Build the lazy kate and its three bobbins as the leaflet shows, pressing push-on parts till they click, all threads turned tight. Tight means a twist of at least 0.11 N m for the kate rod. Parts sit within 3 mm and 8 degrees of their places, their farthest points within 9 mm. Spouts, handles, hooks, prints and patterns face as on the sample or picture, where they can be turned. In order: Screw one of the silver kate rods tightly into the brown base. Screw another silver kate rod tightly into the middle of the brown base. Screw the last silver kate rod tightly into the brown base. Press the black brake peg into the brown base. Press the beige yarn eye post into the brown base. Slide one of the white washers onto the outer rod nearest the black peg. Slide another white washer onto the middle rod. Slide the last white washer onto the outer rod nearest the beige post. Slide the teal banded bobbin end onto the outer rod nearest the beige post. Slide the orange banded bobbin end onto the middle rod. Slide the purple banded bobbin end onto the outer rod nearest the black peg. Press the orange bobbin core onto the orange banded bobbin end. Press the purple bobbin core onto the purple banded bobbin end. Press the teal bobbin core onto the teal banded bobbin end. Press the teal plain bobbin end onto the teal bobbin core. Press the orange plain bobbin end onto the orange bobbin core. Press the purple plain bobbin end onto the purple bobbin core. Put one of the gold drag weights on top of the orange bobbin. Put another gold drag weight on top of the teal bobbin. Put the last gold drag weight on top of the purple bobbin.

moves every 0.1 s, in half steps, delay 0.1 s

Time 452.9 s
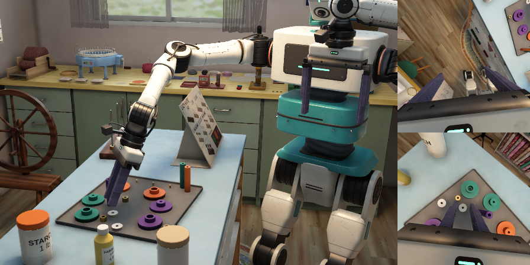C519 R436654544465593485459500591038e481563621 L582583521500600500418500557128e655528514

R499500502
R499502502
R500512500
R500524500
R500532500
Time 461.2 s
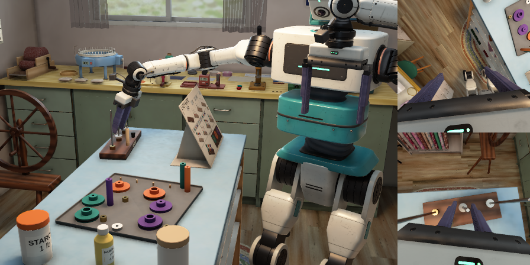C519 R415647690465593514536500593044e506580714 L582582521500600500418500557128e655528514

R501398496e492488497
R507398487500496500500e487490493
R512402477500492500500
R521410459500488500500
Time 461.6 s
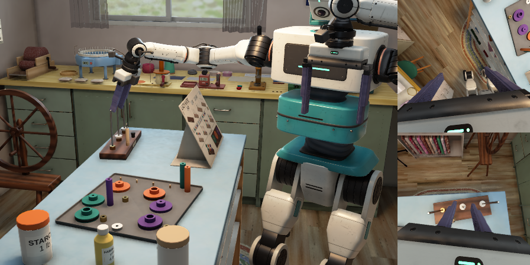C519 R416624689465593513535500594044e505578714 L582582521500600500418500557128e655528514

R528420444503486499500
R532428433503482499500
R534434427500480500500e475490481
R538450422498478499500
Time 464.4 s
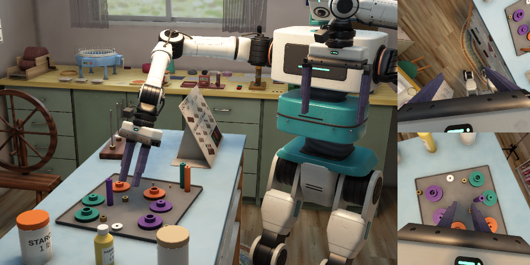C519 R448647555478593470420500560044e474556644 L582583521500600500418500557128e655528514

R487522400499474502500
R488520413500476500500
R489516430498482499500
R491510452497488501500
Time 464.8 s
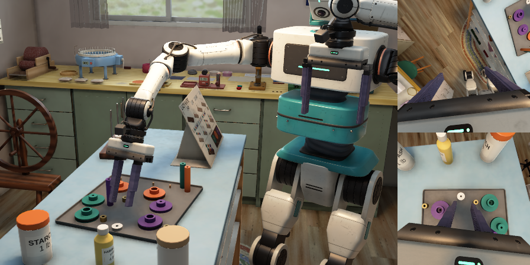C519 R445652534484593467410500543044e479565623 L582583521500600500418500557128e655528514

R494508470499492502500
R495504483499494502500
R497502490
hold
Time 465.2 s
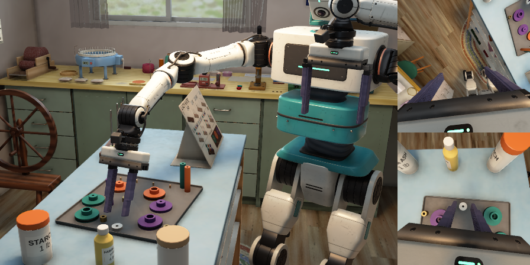C519 R444654526486593465407500536044e484570614 L582583521500600500418500557128e655528514

hold
R498500499
hold
hold
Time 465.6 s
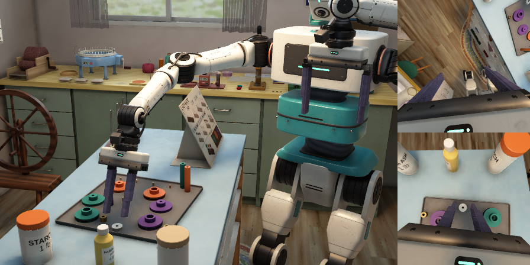C519 R444654525486593465407500536044e485570614 L582582521500600500418500557128e655528514

hold
R500514500
R499526502
R500534500
R498534499
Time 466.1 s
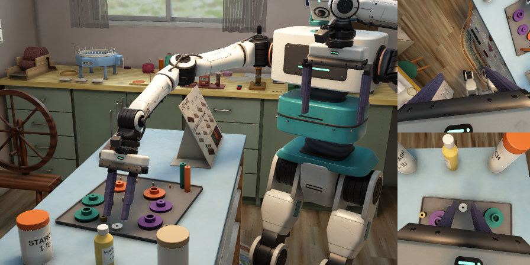C519 R444657525486593465407500536044e485572613 L582583521500600500418500557128e655529514

R498528499
R498518499
R501512498
R500508500
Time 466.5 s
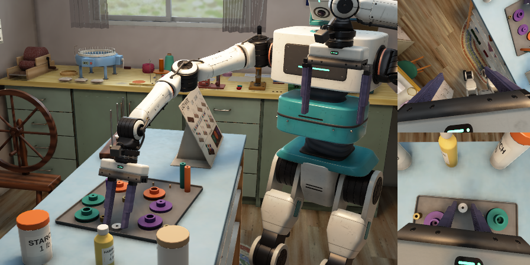C519 R444663525486593465407500536044e487576611 L582583521500600500418500557128e655528514

hold
hold
R500500500500500500460
R500500500500500500460
R500500500500500500460
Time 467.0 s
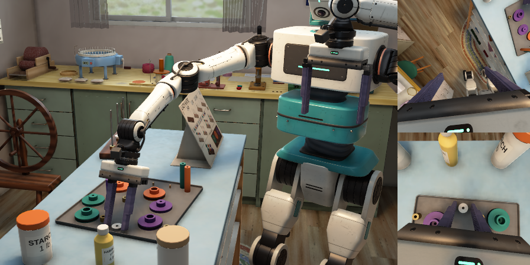C519 R444664525486593465407500536044e488577611 L582583521500600500418500557128e655528514

hold
R500500500501500498471
hold
hold
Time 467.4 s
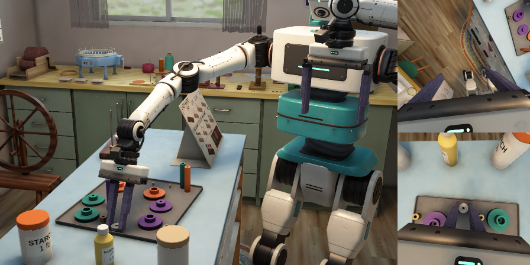C519 R444664525487593465407500536028e488577610 L582583521500600500418500557128e655529514

hold
R499482502
R498462506
R493438519500504500500
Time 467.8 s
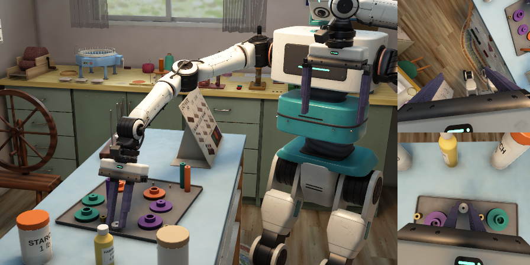C519 R444661525487593465407500536028e487576611 L582583521500600500418500557128e655529514

R487424536500508500500
R479428560500512500500
R472442579501516498500
R469450587501520498500e474452586
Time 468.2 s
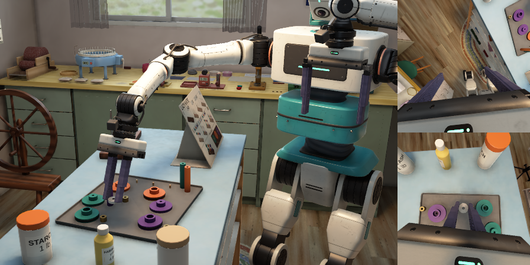C519 R440646535483592466410500543028e480565623 L582583521500600500418500557128e655529514

R470454591501520498500
R471460596503520499500
R468468597503520499500
R470474598500522500500
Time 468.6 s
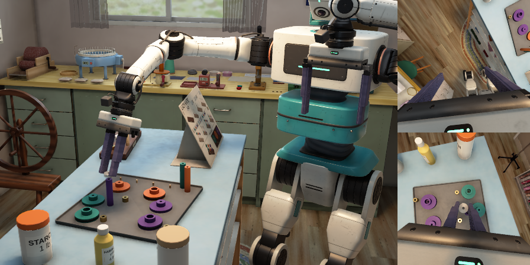C519 R433636556479593469418500557028e474556643 L582583521500600500418500557128e655528514

R471478600500522500500
R473480601501522498500
R475480601501522498500
R475480601502522501500
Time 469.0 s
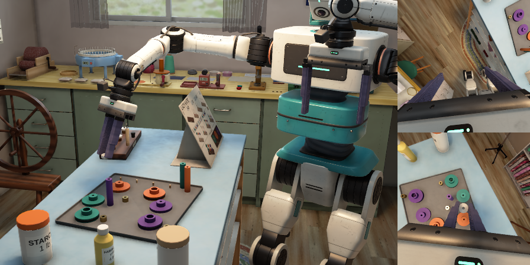C519 R427631579474593473429501570028e474554662 L582583521500600500418500557128e655528514

R477480602502522501500
R477478602500522500500
R479478603501522498500
R481476602503522499500
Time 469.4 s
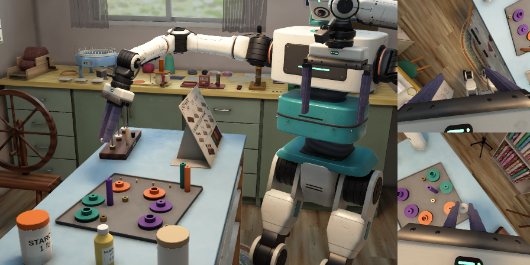C519 R421626602469592477442501581028e479557680 L582583521500600500418500557128e655528514

R483472602502522501500
R483470602500522500500
R484470600500522500500
R487474604503522499500
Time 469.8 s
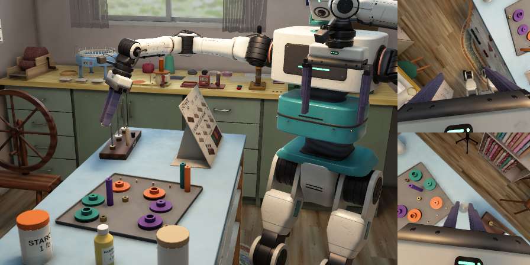C519 R417620625466593483456501590028e485562694 L582582521500600500418500557128e655528514

R489480604503522499500e533530539
R489488604500522500500e534536537
R489496602500522500500e533534533
R493498593502520501500
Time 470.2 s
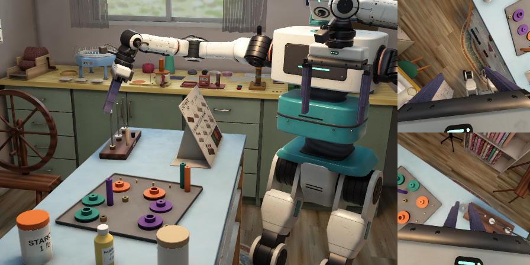C519 R415616648464593489472501596028e493569704 L582583521500600500418500557128e655528514

R494498576502516501500
R496500554502510501500
R496502535500506500500
R497502520500504500500
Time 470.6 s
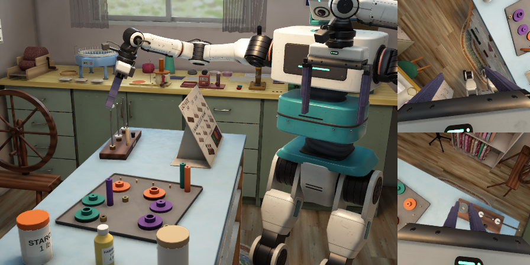C519 R414616663463593493482501598028e498573709 L582583521500600500418500557128e655528514

R499500510500504500500
R501500504
hold
R500500500
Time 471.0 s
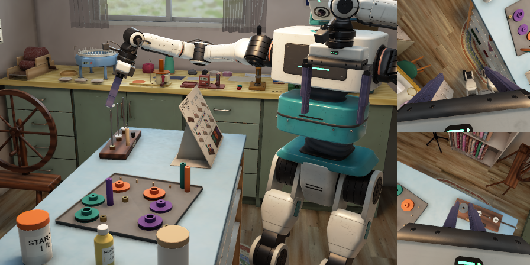C519 R414616665463593493484501599028e499574709 L582583521500600500418500557128e655528514

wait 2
R498512499
R498524499
R500530500
R500536500
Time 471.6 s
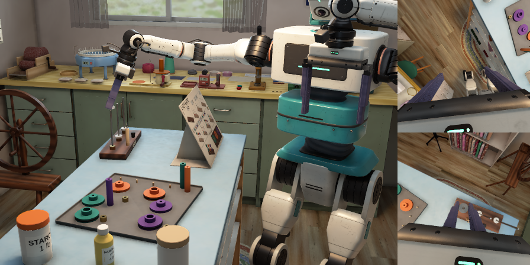C519 R413619665463593494484501599028e499574710 L582583521500600500418500557128e655528514

R500556500e507508505
R500574500e507510505
R498586499500500500500e504510501
R500592500
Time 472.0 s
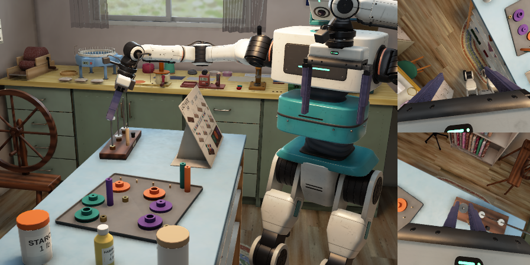C519 R413631665463593494484501599028e501575711 L582583521500600500418500557128e655529514

R500584500
R499572502
R500552500
R499534502
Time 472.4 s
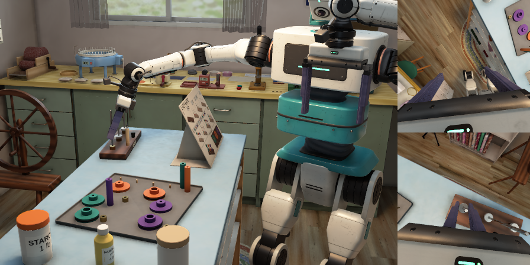C519 R413650665463593494484501599028e500575710 L582582521500600500418500557128e655528514

R500520500
R500510500500500500516e498492499
R500504500e496490499
hold
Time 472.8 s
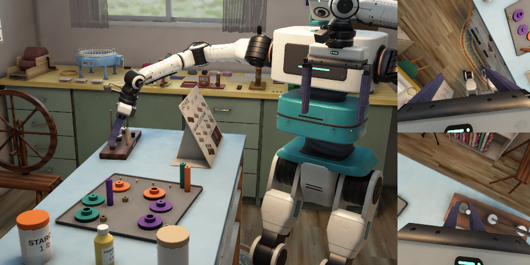C519 R413655665463593493484501599028e499574710 L582582521500600500418500557128e655528514

hold
hold
hold
R500480500
R500458500
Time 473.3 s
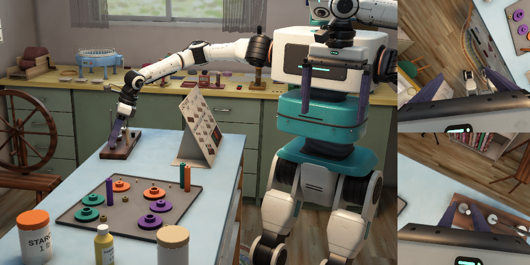C519 R413655665463593494484501599044e499573709 L582583521500600500418500557128e655528514

R502434501
R500412500e510502508
R500398500e502506501
R499394497
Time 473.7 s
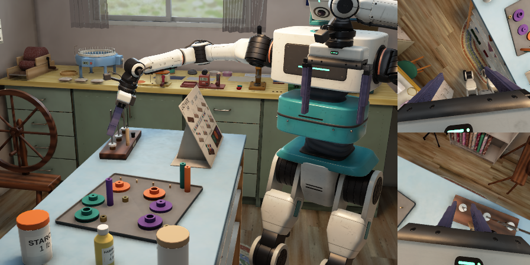C519 R413641665463593493484501599044e501573711 L582582521500600500418500557128e655528514

R500396483500498500500
R501400468
R503410448501498503500
R503420431501496503500
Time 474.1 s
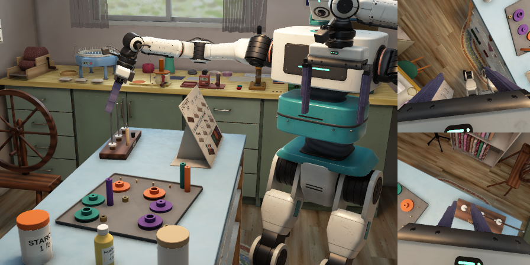C519 R413617662463592493483501599044e498571709 L582583521500600500418500557128e655528514

R502426422499496502500
R504432417499496504500
R504450410501494504500
R504472406499494504500
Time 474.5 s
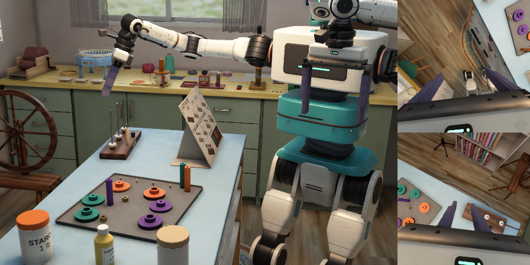C519 R414600645461592492480501598044e490565701 L582583521500600500418500557128e655528514

R502516410499494504500
R503558418
R503578427499496502500
R503582431499494504500
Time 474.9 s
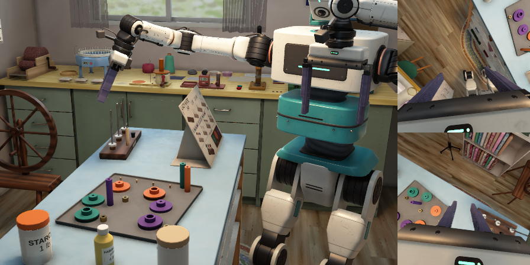C519 R415603625459591490477500597044e484560692 L582583521500600500418500557128e655528514

R504584434497494503500
R503584431497496503500e482490462 Le500500500
R503578427499496504500
R501564418499494504500
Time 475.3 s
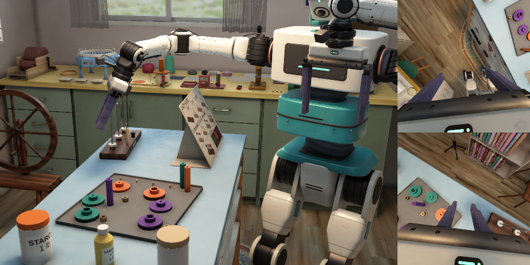C519 R416622610457590488473500596044e480559684 L582582522500600500418500557128e655528514

R504556410499494504500
R504544404499494504500
R506538400499494504500
R505534396496492505500
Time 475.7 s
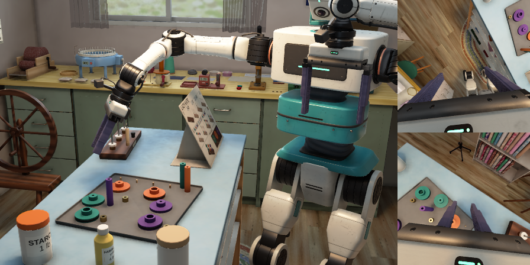C519 R417635590455588486469499595044e475558667 L582582521500600500418500557128e655528514

R505532396496492505500
R504530398498494506500
R505530396498494506500e508516399
R504532398499494504500e519518398
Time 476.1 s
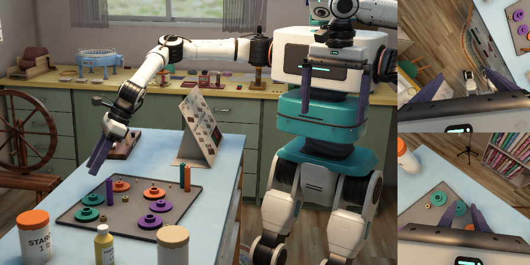C519 R418642567453587482464500593044e474561646 L582582521500600500418500557128e655528514

R504528410499494504500
R503522427499494504500
R502514448497496503500
R501510466
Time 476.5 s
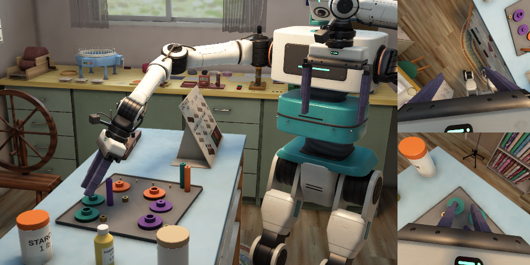C519 R419649546452586480460499592044e479566625 L582583521500600500418500557128e655528514

R498506480
R500504489
R500500494
hold
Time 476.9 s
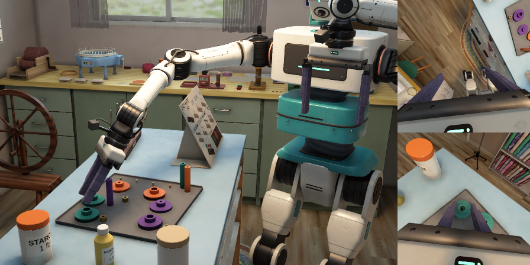C519 R419650541452585479460500591044e481569620 L582582521500600500418500557128e655528514

hold
hold
hold
R500512500
R500526500
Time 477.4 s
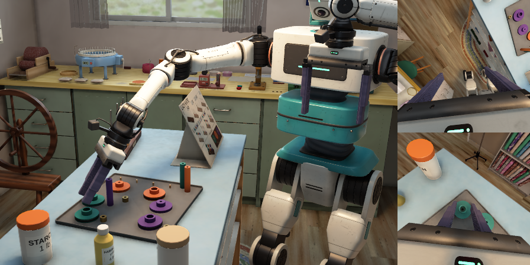C519 R419650541452585478460500592044e481569620 L582583521500600500418500557128e655528514

R500534500
R500534500
R500528500
R500520500
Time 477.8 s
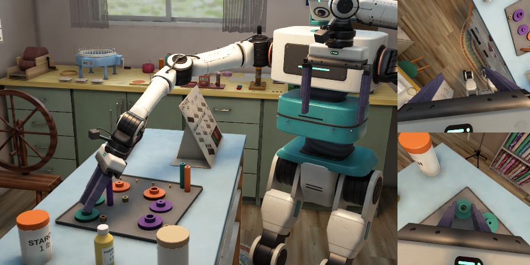C519 R419658541452585479460500592044e483573618 L582583521500600500418500557128e655528514

R500512500
R500508500
hold
hold
